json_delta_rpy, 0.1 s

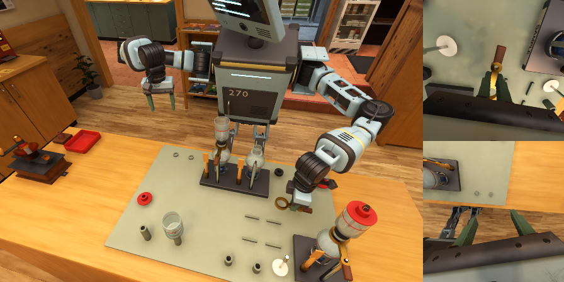R 373 -325 290, 1 1 -100, 30 -95 -1, 72. L 567 227 77, 2 0 -100, 100 -7 2, 13. Base. Camera 1006 38 750, -71 -18 -68, -24 97 -1

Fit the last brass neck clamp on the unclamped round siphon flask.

{"left": {"position": {"x": -2.2, "y": -4.3, "z": 19.6}, "rotation": {"roll": 0.3, "pitch": 0.1, "yaw": -3.7}, "grip": 0.00}}
